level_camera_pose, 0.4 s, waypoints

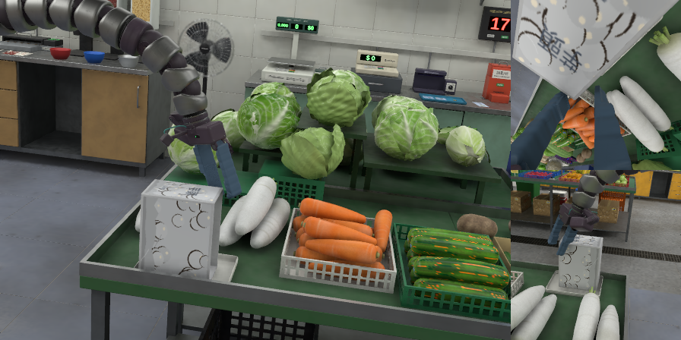R -47 535 1503, 35 94 -4, -62 27 74, 55. Camera 734, 3 30 95, 100 -9 0
R488634626535594496438527574055

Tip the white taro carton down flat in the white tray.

R487641625533594496435526571055
